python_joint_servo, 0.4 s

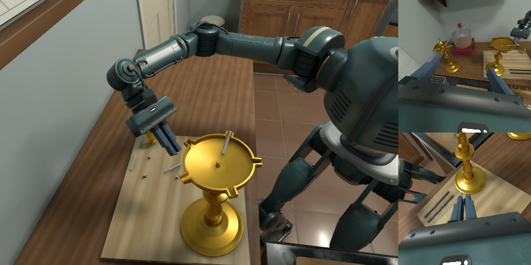R joints 96 53 -91 70 -43 90 -82, 513 -251 176, -14 69 -70, 98 19 -1, 6. L joints 79 63 -16 131 -93 87 13, 385 218 419, 82 -44 -37, -56 -74 -37, 110. Torso joints 319. Base. Camera 740 126 667, -45 -55 -70, -79 62 1
right.servo_j([1.680, 0.926, -1.593, 1.225, -0.746, 1.563, -1.424])
right.gripper.move(0.006)
left.servo_j([1.384, 1.102, -0.280, 2.292, -1.616, 1.522, 0.227])
left.gripper.move(0.110)
torso.move(0.319)
base.move(0.000, 0.000, 0.000)

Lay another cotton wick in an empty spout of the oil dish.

right.servo_j([1.879, 0.867, -1.590, 1.212, -0.728, 1.672, -1.257])
